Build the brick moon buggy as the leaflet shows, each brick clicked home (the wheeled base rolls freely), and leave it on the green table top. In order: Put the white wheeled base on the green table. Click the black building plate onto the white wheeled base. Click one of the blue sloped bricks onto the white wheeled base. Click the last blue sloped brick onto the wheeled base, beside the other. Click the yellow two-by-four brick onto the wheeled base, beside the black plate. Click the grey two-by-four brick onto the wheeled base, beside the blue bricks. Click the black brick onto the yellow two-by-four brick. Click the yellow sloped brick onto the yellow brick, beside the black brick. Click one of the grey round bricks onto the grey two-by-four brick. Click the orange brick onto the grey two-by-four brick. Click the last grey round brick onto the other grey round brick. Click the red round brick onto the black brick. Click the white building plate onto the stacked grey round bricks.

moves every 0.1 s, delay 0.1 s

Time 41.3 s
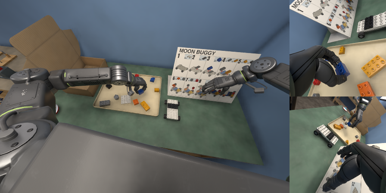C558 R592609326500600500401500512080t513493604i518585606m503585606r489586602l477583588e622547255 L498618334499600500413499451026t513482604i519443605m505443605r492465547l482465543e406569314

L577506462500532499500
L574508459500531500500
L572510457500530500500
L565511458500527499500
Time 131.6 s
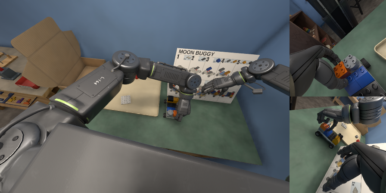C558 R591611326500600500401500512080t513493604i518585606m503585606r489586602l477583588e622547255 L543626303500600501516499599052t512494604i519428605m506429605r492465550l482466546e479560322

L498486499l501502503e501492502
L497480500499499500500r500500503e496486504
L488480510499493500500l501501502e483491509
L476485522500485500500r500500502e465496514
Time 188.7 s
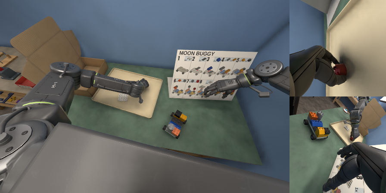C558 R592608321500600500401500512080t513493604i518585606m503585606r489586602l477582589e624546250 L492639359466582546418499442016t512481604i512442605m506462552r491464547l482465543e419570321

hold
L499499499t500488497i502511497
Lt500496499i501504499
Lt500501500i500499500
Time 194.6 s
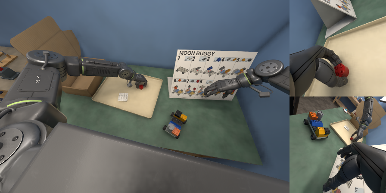C558 R592608321500600500401500512080t513493604i518585606m503585606r489586602l477582589e624546250 L492637359500600500407500463032t513485604i520439605m505440605r491466555l482467550e412558320

Lt500496500i500505500m500505500
Lt500496500i500505500m500505500
Lt500499500i500501500m500501500
Lt501489498i499504499m500504498r500500499l500500499
Lt502478494i499509497m500508496r500500497l500500498
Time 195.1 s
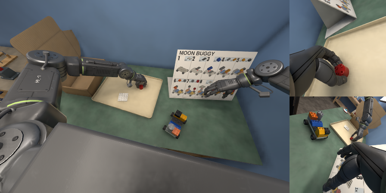C558 R592608321500600500401500512080t513493604i518585606m503585606r489586602l477582589e624546250 L492637359500600500407500463027t513483605i520443606m505443605r491466555l482467550e412558320

Lt503472491i498513496m499512495
Lt502474491l501500498
Lt502473491i498514496m500513495r500500498l501500498
L500499498r500500498
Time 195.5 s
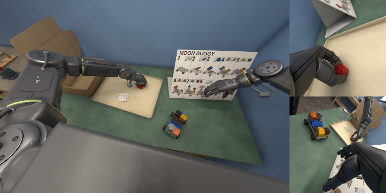C558 R592608321500600500401500512080t513493604i518585606m503585606r489586602l477582589e624546250 L492637359500600500407500463024t513480604i520443605m505443605r492466552l483467547e412558320

L502494496500501500500r500500498l500500498
L506488492500503500500e502493502
L514481484500506500500r500500498l500500498e503489503
L522477475500509500500e506486505
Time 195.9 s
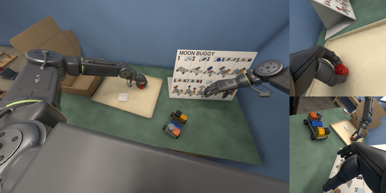C558 R592608321500600500401500512080t513493604i518585606m503585606r489586602l477582589e624546250 L494634357500600500406500465024t512481604i520444605m506443605r492466550l482467545e412556321

L533474464500513500500
L541474456499516500500r500499498l500499499
L547475450499519500500
L549476447499520500500
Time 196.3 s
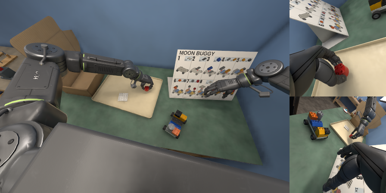C558 R592608321500600500401500512080t513493604i518585606m503585606r489586602l477582589e624546250 L506626345500600499402500480024t512481604i520444605m506443605r492466548l482466544e417553323

L550478445499520500500e537491514
L551480445499520500500
L551482445499520500500
L551484444499521500500
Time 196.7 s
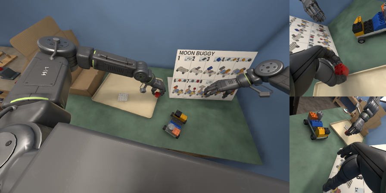C558 R592608321500600500401500512080t513493604i518585606m503585606r489586602l477582589e624546250 L522620328499600499400499502024t512481604i520444605m506443605r492465548l482466544e429550328

L551486444499521500500
L551488445499521500500e556498506
L545493450499518500500
L538497458499515499500
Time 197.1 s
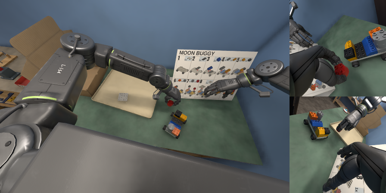C558 R592608321500600500401500512080t513493604i518585606m503585606r489586602l477582589e624546250 L538616312498600498403499524024t512481604i520444605m506443605r492465548l482466544e446549330

L526502469499511499500t504473491i498514495r500499499l500499499
L516505480500507499500
L508504489
hold
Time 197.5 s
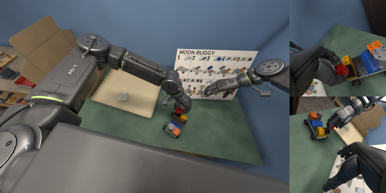C558 R592607321500600500401500512080t513493604i518585606m503585606r489586602l477582589e624545250 L545616304498600498406499534024t513481604i520444605m506444605r492465547l482465543e455550330

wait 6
L498500500
hold
hold
hold
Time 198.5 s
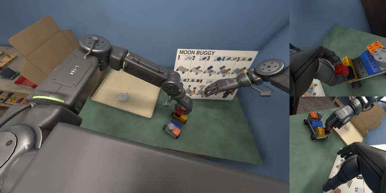C558 R592607321500600500401500512080t513493604i518585606m503585606r489586602l477582589e624545250 L545617303499600498406500534024t513481604i520444605m506444605r492465547l482465543e455551329

L499501499
L499503498
L499504498
L499504498
L499503499
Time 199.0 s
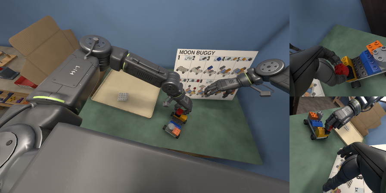C558 R592607321500600500401500512080t513493604i518585606m503585606r489586602l477582589e624545250 L545618303499600498406499534024t513481604i520444605m506444605r492465547l482465543e456551329

L499503499
hold
hold
hold
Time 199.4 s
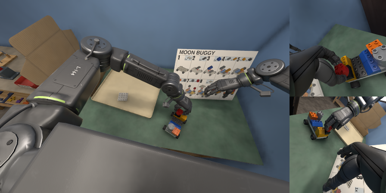C558 R592607321500600500401500512080t513493604i518585606m503585606r489586602l477582589e624545250 L545619303499600498406499534024t513481605i520444605m506444605r492465547l482465543e456552329

L499505499t503469488i498516495m499514495
L499509499t504463483i497519493m499517493
L499512499t504462482m499518492
L499514499500500501500i497520492r500499500
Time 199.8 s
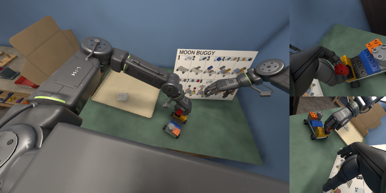C558 R592607321500600500401500512080t513493604i518585606m503585606r489586602l477582589e624545250 L546620303499600498406500534024t513481604i520444605m506444605r492465547l482465543e456553329

hold
hold
L498506499
L498501499i496518493
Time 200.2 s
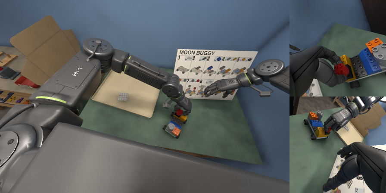C558 R592607321500600500401500512080t513493604i518585606m503585606r489586602l477582589e624546251 L546620304499600498406499534024t513482604i521446604m507445604r492464547l482465543e457553330

L498500499
L498500499
hold
hold
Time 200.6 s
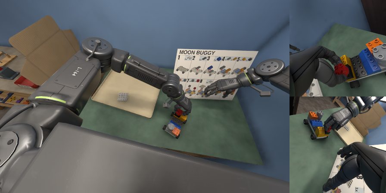C558 R592607321500600500401500512080t513493604i518585606m503585606r489586602l477582589e624545250 L546620303498600498406499534024t513481604i521445605m507444605r492464547l482465543e456553329

Lt501479494i498510497m498509496
L498500499t500501500i500501500m500501500
Li500499500m500499500
Lt500501500i500499500m501498500
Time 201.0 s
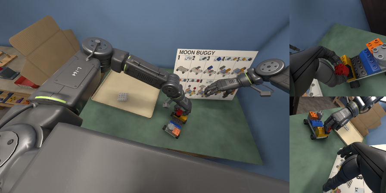C558 R592607321500600500401500512080t513493604i518585606m503585606r489586602l477582589e624545250 L545620303498600498406499534027t513484604i521444605m506444605r492464547l482465543e456553329

Lt500501500i500498500m501498500
Lt500502500i500498500m501497500
Lt500506500i499491500m500491500r500502502l500501503
L499499499i499490500m499491500r500501503
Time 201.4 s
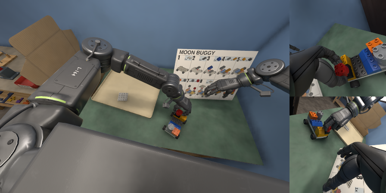C558 R592607321500600500401500512080t513493604i518585606m503585606r489586602l477582589e624545250 L545620303498600498406499534034t513486604i521440605m507439605r492464548l482465543e456553329

L499498499t499503500i499493500r500502505l500501505
L499495499m499498500r500501504
L499490499
L499486499r500500502l500500501e501491500
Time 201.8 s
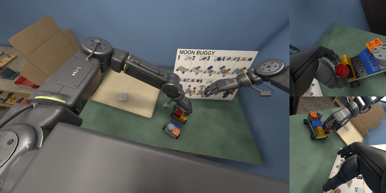C558 R592607321500600500401500512080t513493604i518585606m503585606r489586602l477582589e624545250 L545619303498600498406499534044t513489604i520433605m506433605r492466553l482466548e456552329

L499487499l500500501e501492500
Lr500500502l501501502e501495500
hold
hold
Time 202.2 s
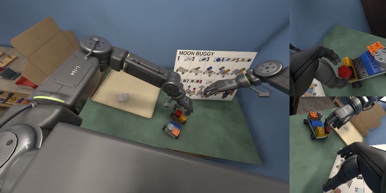C558 R592608321500600500401500512080t513493604i518585606m503585606r489586602l477582589e624546250 L545617303498600498406499534044t513489604i520433605m506433605r492466555l482467550e456551329

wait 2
Li500499500m499501500
Lt500505501i498493501m499509497
Lt500512501i496486501m498524483
Lt500518499i495482499m500528467
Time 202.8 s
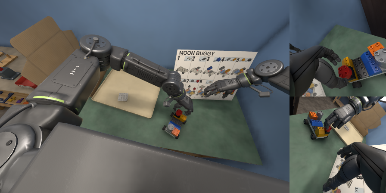C558 R592608321500600500401500512080t513493604i518585606m503585606r489586602l477582589e624546250 L545617303498600498406499534046t512492605i519428606m505439603r492466555l482467550e456551329

Lt500516498i494486498m501519464
Lm501507479
Lm500502492
Lm500500496
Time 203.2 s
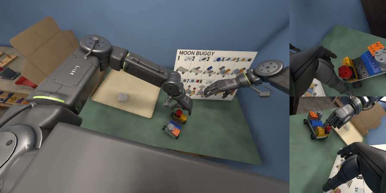C558 R592608321500600500401500512080t513493604i518585606m503585606r489586602l477582589e624546250 L545617303498600498406499534059t512510603i513413604m505463566r492466555l482467550e456551329

hold
L496497500t500495501i500506500
L491492502500501499500t500491500i500511494
L481490507500503499500t500489496i500512491
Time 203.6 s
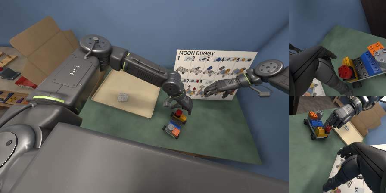C558 R592608321500600500401500512080t513493604i518585606m503585606r489586602l477582589e624546250 L545616303498600498406499534055t512508604i512417605m505463563r492466555l482467550e455551330

L467491513500506500500t500487489i500511487
L451496520500508500500t500489487i501510491e451499500
L437501526500510500500t501490491i501510496e440504496
L428506529500511500500t501491495i501503499e433508491
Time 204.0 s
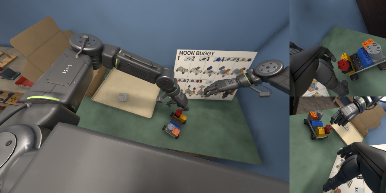C558 R592608321500600500401500512080t513493604i518585606m503585606r489586602l477582589e623546250 L535614308498600498408499540031t513492593i513433592m505463563r492466555l482467550e441550330

L423510531500512500500t500497498i500503500e430513485
L421514531500513500500t500496499e434513481
L421516531500513500500t500496499i501506498m500500499l500500499e440512478
L421518531500513500500t500500501i500501500l500499500e446511476
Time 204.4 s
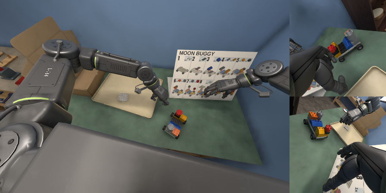C558 R592608321500600500401500512080t513493604i518585606m503585606r489586602l477582589e624546250 L512617318499600499414500551022t513485590i514437591m505463563r492466555l482467550e420554324

L422520531500513500500t500499500i500503499e452510475
L422521532500513500500i499498501l500500501e458509475
L422523531500513500500t500499500m500500501e465506477
L426523529500512500500
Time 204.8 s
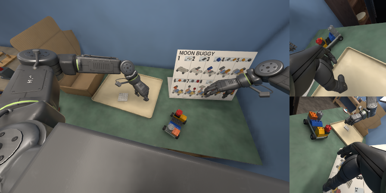C558 R592608321500600500401500512080t513493604i518585606m503585606r489586602l477582589e624546250 L488624328500600499422500563020t513483590i514439591m505463562r492466555l482467550e405557317

L433523527501510500500i500499500
L445521522501509500500
L457519517501507501500
L470515511500505501500
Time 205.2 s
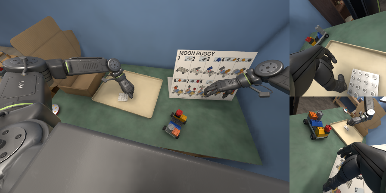C558 R592608321500600500401500512080t513493604i518585606m503585606r489586602l477582589e624546250 L468631337501600500429501571020t513483591i514438591m505463563r492466555l482467550e400559312

L481512506500503501500
L490508503
hold
hold
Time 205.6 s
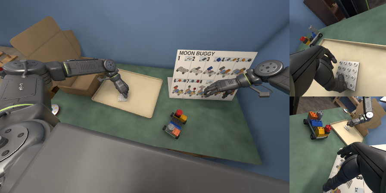C558 R592608321500600500401500512080t513493604i518585606m503585606r489586602l477582589e624546250 L461634339500600500432500573020t513483591i514438591m505463563r492466555l482467550e400560311

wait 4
L500499499
L501499499
hold
hold
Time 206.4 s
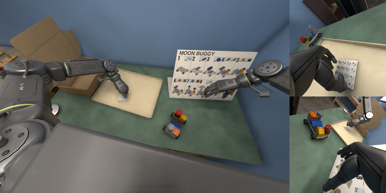C558 R592608321500600500401500512080t513493604i518585606m503585606r489586602l477582589e624546250 L461635339500600500432500573020t513483591i514438591m505463563r492466555l482467550e400560312

hold
hold
L499505499
L499510498
L499514498
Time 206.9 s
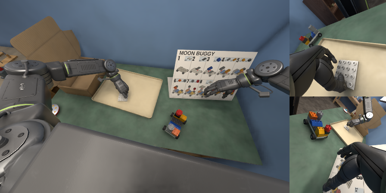C558 R592608321500600500401500512080t513493604i518585606m503585606r489586602l477582589e624546250 L461635339500600500432500573020t513483591i514438591m505463563r492466555l482467550e400561312

L499515498501500499500
L499512499
L499509499
hold
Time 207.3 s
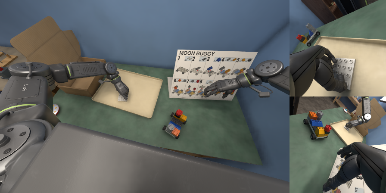C558 R592608321500600500401500512080t513493604i518585606m503585606r489586602l477582589e624546250 L461640339501600500432500573020t513483591i514438591m505463563r492466555l482467550e401563312

L500502499
hold
hold
Lt501495500i501505500
hold
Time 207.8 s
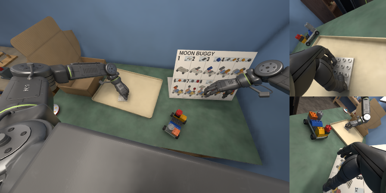C558 R592608321500600500401500512080t513493604i518585606m503585606r489586602l477582589e624546250 L461641339501600501432500573020t513483590i514438591m505463563r492466555l482467550e401563312

hold
L499500499t500501500i500501500
Lt500497499i500504499m500500499l500500499
Lm500500497r500500498l500500498
Lt500496499i500505499
Lt501496499i501505499m500500497r500500498l500500498
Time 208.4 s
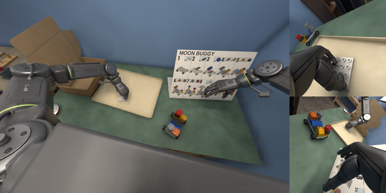C558 R592608321500600500401500512080t513493604i518585606m503585606r489586602l477582589e624546250 L461640339501600500432500573016t513481590i514441591m505463560r492466554l482467549e401563312

Lr500499498
Lm500500498l500499498
Lt501495498i501506498
hold
Lt500493498i501507497m500500498r499500498l500500499
hold
Lt500492498i501509497m500500498r500500498l500499498
hold
Lt501491497i502510496m500500498r500499498
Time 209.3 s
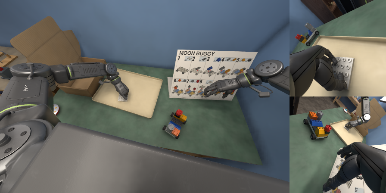C558 R592608321500600500401500512080t513493604i518585606m503585606r489586602l477582589e624546250 L461640339501600500432500573016t514481591i514441592m505463556r492465549l482465545e401563312

L501496498
L504490496500501500500t501489497i502511496m500499498l500500499e501493503
L511481491500503500500
L521474483500505500500
L533469473500508500500
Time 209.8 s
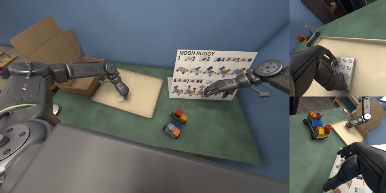C558 R592608321500600500401500512080t513493604i518585606m503585606r489586602l477582589e624546250 L463637338501600500433500574017t514481591i515442592m505462553r492464548l481465544e401560312

L546467463500511500500
L555468455499513500500e523492518
L560470451500514500500e531493522
L563473448499515500500e539494525
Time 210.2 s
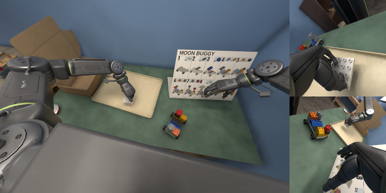C558 R592608321500600500401500512080t513493604i518585606m503585606r489586602l477582589e624546250 L478627326500600501442500582017t514481591i515442592m505462553r492464548l481465544e406558317

L564476447500515500500e550496527
L565478447499516499500e558497527
L565480447499516499500
L566482446499516499500
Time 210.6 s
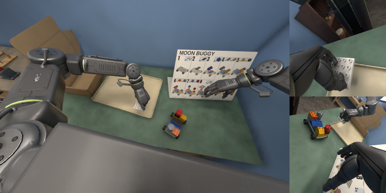C558 R592608321500600500401500512080t513493604i518585606m503585606r489586602l477582589e624546250 L498619310500600500457499590017t514481591i515442592m505462553r492464548l481465544e422556325

L566485446500516499500
L563488448500515499500e578502510
L557491452500513499500e573501504
L548495459499511499500e564501499
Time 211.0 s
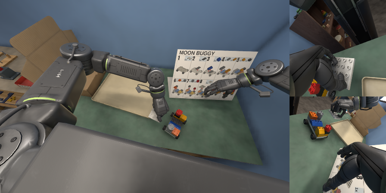C558 R592608321500600500401500512080t513493604i518585606m503585606r489586602l477582589e624546250 L518615294500600501473499596017t514481591i515442592m505462553r492464548l481465544e446556329

L537499468499509499500e550505496
L526503477499506499500
L516505486500504499500
L508505492
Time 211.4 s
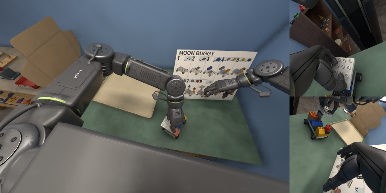C558 R592608321500600500401500512080t513493604i518585606m503585606r489586602l477582589e623546250 L530615284500600500482500598017t514481591i515442592m505462553r492464548l481465544e460558328

hold
hold
hold
hold
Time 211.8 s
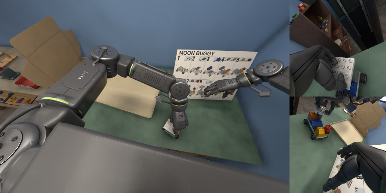C558 R592608321500600500401500512080t513493604i518585606m503585606r489586602l477582589e624546250 L532616283501600500484500599017t514481591i515442592m505462553r492464548l481465544e461559328

L499501499501499501500
L498503499502498502500
L498504499
L499504499502499502500
L499504499501500501500
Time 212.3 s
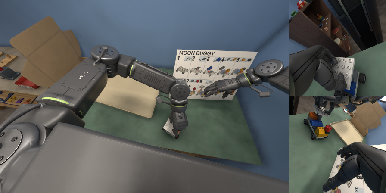C558 R592608321500600500401500512080t513493604i518585606m503585606r489586602l477582589e624546250 L531617283499600502482498598017t514481591i515442592m505462553r492464548l481465544e462558328

L499503500
L499502499t501489495i501510496m500500499r500499499l500500499
hold
hold
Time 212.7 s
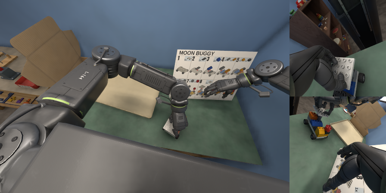C558 R592608321500600500401500512080t513493604i518585606m503585606r489586602l477582589e624546250 L531618283498600502482498598017t514481591i514442592m505462553r492464547l481465543e462559328

L499505500
L499509500
L498512500
L498513499
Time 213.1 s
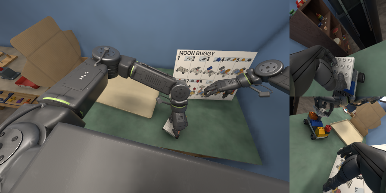C558 R592608321500600500401500512080t513493604i518585606m503585606r489586602l477582589e624546250 L531619284498600502482498598017t514481590i514441591m505462552r492464547l481465543e462559328

L499510499
L499509499
L499505499
L499501499
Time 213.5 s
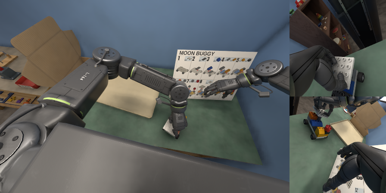C558 R592608321500600500401500512080t513493604i518585606m503585606r489586602l477582589e624546251 L532619284498600502482498598017t514481590i514441590m505462552r492464547l481465543e463560328

L499500499
L499500499
hold
hold
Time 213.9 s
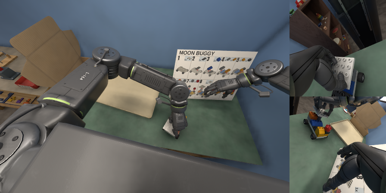C558 R592608321500600500401500512080t513493604i518585606m503585606r489586602l477582589e624546250 L531619283498600502482498598017t514481591i514442591m505462552r492464547l481465543e462560327

L499500499t500495498i501505498
Lt500500499i500500499
L499499499t500501500i500499500
Lt500502500i500498500
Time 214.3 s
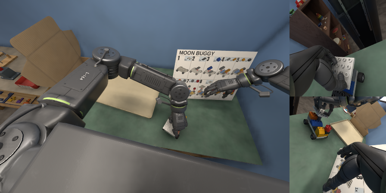C558 R592608321500600500401500512080t513493604i518585606m503585606r489586602l477582589e624546250 L531619283498600502482498598017t514481590i514441590m505462552r492464547l481465543e462560327

Lt500502500
Li500498500m500501503r500500501l500500501
Li500498501m500500505r500502505l501502505
Lm500500505r500501503l500501504
